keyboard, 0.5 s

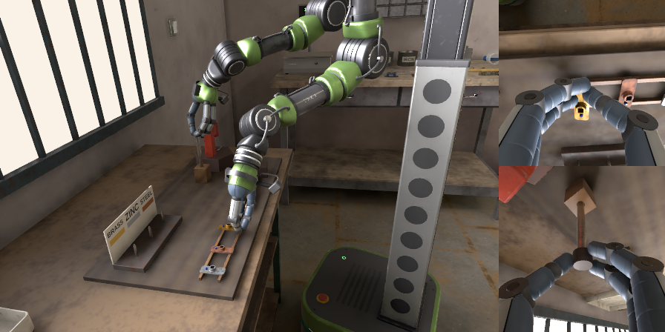R -177 322 972, -29 91 -30, 72 0 -70, 14, tips 0 -17 145, 12 15 146, -12 13 146. L -49 448 658, -14 99 0, -36 -5 -93, 0, tips 0 9 144, 12 0 143, -12 -11 148. Base. Camera 1300, -2 42 91, 100 6 0

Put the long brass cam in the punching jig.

R> d26 r63 w35 i1 e2 l2 x14 thumb 0 1 -1 index 0 -1 0 middle 0 -1 -1 L> a43 r68 w61 i12 q9 j6
